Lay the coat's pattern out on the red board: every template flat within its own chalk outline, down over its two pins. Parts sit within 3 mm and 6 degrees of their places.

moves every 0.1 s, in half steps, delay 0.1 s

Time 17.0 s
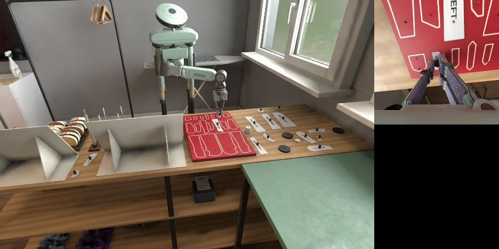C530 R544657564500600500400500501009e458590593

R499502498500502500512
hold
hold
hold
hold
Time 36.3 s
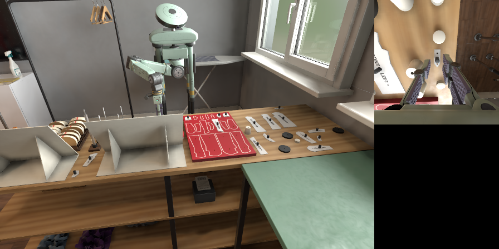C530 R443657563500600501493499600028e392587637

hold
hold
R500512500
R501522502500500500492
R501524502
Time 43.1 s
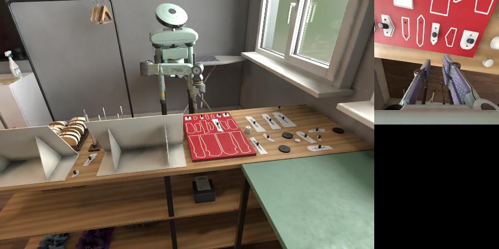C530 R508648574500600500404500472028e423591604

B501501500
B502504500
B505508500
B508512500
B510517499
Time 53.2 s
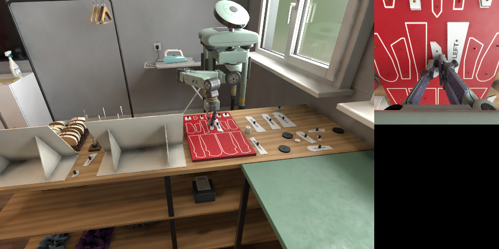C530 R527658530500600500599500512009e484605609

hold
hold
hold
hold
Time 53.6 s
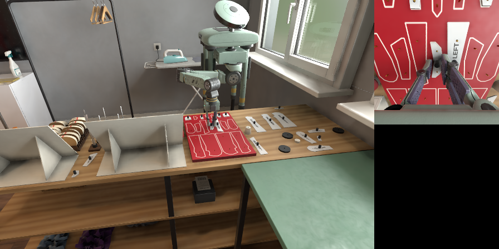C530 R527658530500600500599500512021e484606609

hold
R501494502
R501480502
R506462501500500500507
R513450501
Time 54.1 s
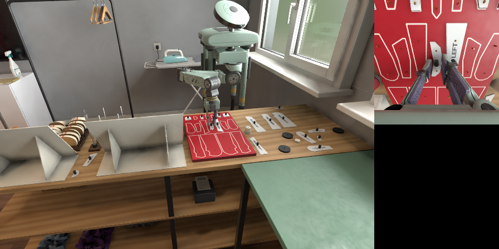C530 R527655530500600500599500512021e484605609

R534456503
R559474508
R584490513
R601498513
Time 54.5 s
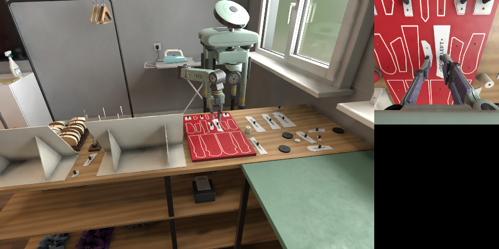C530 R536648531500600500599500512028e485600606

R610500514
R610500514
R613500517
R612500515
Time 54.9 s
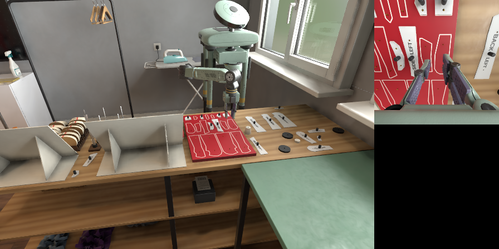C530 R558648534500600500599500512028e489596595

R610500514502498499500e544474426
R610500514
R608506516
R597516513499500498500
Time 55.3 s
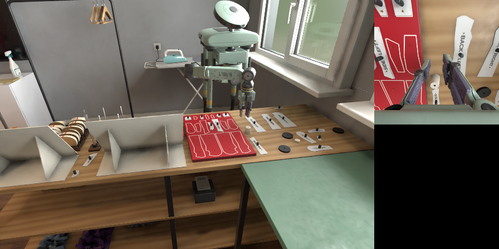C530 R578648537499600501599501513028e499591579

R577530510
R556542507
R534542503
R514530503
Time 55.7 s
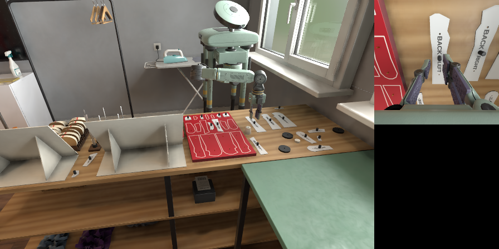C530 R596654540499600500599501513028e509590567

R503518501
hold
hold
hold
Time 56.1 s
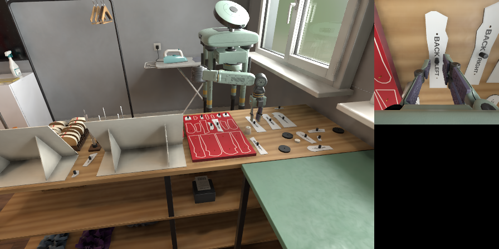C530 R597658540500600500599500513028e510592565

R500512500
R499522498500500500492
R499524498
R500516500500500500472
R500510500
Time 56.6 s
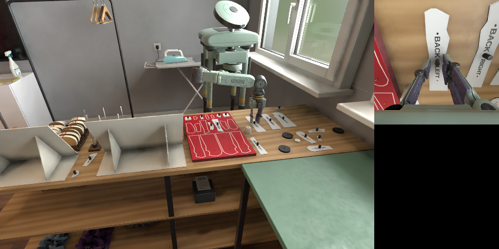C530 R596661540500600500599500513027e509594565

hold
hold
hold
R500500500
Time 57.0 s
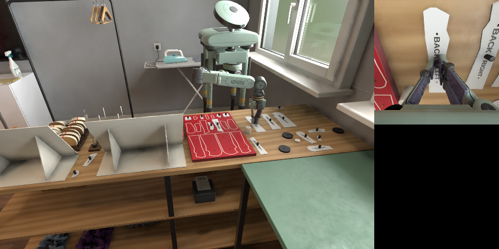C530 R596662540500600500599500513009e510594564

R500498500
R500486500
R499468498
R490440492500510500500
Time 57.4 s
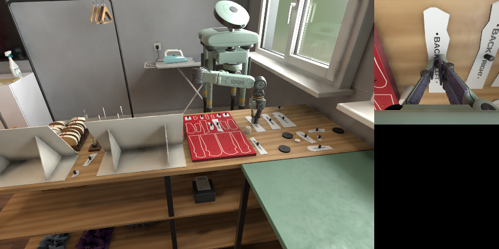C530 R596661540500600500599500513009e509594565

R477420484500522500500
R456420472500542500500
R439436462500560500500
R423460451502574499500
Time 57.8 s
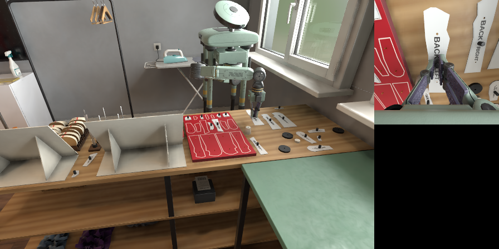C530 R592647537500600500600500497009e507587570

R413480444500584500500e472504536
R409494441501588502500e473512531
R410500440501588502500
R411502442498586501500
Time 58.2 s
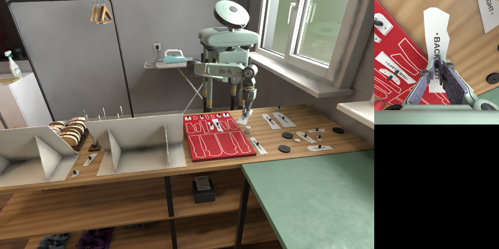C530 R575641526501600501582500443009e501586578

R410500440498588501500
R409500441498588501500
R409500441499588503500
R410500440498588501500e496510501
